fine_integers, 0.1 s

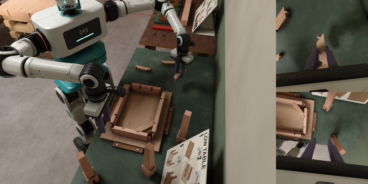R 556 -213 1092, 0 0 -100, 51 -86 0, 44. L 448 426 868, 0 0 -100, 100 7 0, 27. Base. Camera 989 -424 1765, -50 46 -73, 69 72 -3
55613,-21299,109250,-30317,-8224,72,4376,44814,42611,86787,-21469,-22930,-37,2724,0,0,0

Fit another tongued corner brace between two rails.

55605,-21319,109201,-30318,-8219,65,4376,44869,39008,88224,-24723,-19369,-43,25,1,-1,-3
